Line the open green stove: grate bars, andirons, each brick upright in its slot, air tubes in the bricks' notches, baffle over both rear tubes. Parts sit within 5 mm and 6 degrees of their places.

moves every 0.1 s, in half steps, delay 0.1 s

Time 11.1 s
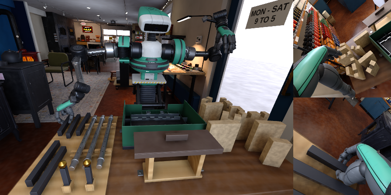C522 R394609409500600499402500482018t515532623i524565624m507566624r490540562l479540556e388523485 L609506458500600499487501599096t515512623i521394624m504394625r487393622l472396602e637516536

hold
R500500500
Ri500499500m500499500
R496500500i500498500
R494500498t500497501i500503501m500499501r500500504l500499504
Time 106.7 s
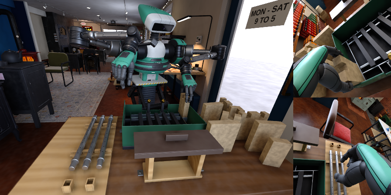C522 R483543387500600500465500406020t515523624i515571626m507543574r490540566l478539559e412498443 L562574439502600502485498599081t516497625i524401625m506402626r490457556l478458550e630511508

Lt499508500m500497500r500501502l501503503
Li500498500m500499500r500501505l500501504
Lm500502500r500501504l501502504
Lm500503500r500501507l501501505
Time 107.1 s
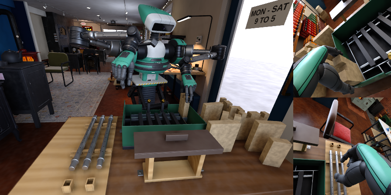C522 R483543387500600500465500406020t515523624i515571626m507543574r490540566l478539559e412498443 L562574439502600502485498599092t515505625i524397625m506399626r490459560l478460554e630511508

Lr500501505
Lr500501504l500499503
Lr500500502l500500502
hold
L500498502
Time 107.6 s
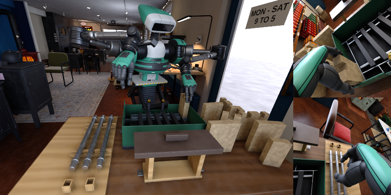C522 R483543387500600500465500406020t515523624i515571626m507543574r490540566l478539559e412498443 L562574439502600502485498599091t515505624i524397625m506401626r490460566l478461559e630511508

L500484502i499501501
L500466500t500498500i499502501m500502500
L508444498500498500500t500492500m500499500
L524432493t500489500i500499500
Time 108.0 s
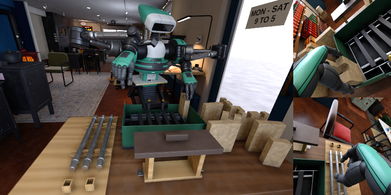C522 R483543387500600500465500406020t515523624i515571626m507543574r490540566l478539559e412498443 L563567439502600502485498599087t515502625i523399626m506401626r490460566l479461559e630509509

L557454481498494500500t500489500i500498499m500499500
L589486470498492500500t500489500e521498553
L602504463498492502500t500489500e519504553
L602506463496492502500t500495500
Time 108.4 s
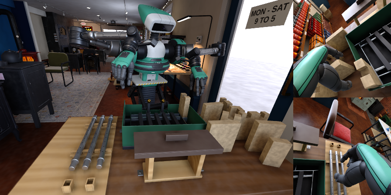C522 R483543387500600500465500406020t515523624i515571626m507543574r490540566l478539559e412498443 L579562433501600501480499598072t515488625i523401626m506400626r490460566l479461559e634507519

L598506465496492500500t500497500i501500500m500504500r500500499
L589508470498492500500t500501500i501497499m500502500r500501500
L559518479498494500500t500498500i501502499m500506500r500500501
L529526489i500506499m500510500r500500501
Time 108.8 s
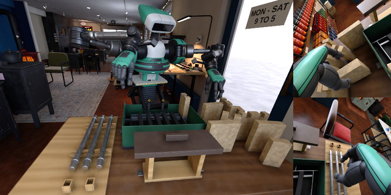C522 R483543387500600500465500406020t515523624i515571626m507543574r490540566l478539559e412498443 L597565426501600499475501597068t515485625i524402627m506404626r490460566l479461559e635510525

L510518496m500511500
Li500508499m500512500
Lt500499500i500510500m500512500
Lt500499500i500511500m500506500
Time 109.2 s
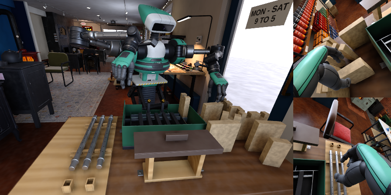C522 R483543387500600500465500406020t515523624i515571626m507543574r490540566l478539559e412498443 L599567426501600499474501597052t515484625i524413626m506419626r490460567l479461560e635511525

Lt500498500i500511500m500506500
Lt500495499i500501500m500504499r500500499
Lt500501500i500501500m500502500
L500500500t500499500i500502500m500501500
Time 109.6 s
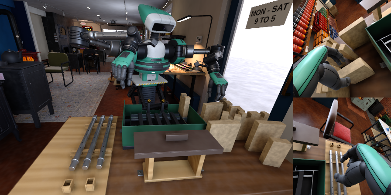C522 R483543387500600500465500406020t515523624i515571626m507543574r490540566l478539559e412498443 L599567426501600499474501597043t515481624i524420626m506425625r490460566l479461560e635511525

L500510498t500501500i500501500
L500522496502500500500t500499500i500501500
L500534496i500503500
L500542498i500502500m500501500
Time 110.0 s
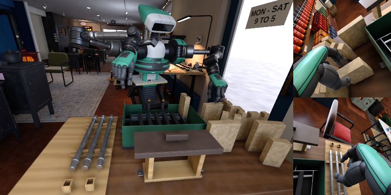C522 R483543387500600500465500406020t515523624i515571626m507543574r490540566l478539559e412498443 L599570425501600500474501597042t515481624i524422626m506425625r490460566l479461560e635512524

L500542500t500499500e500508496
L500536500t500493499i500503499m500504499r500500499l500499499
L500520500t500491499i500504499m500505499r500500497l501499498
Lt500491499i500505500m500505499l501500497
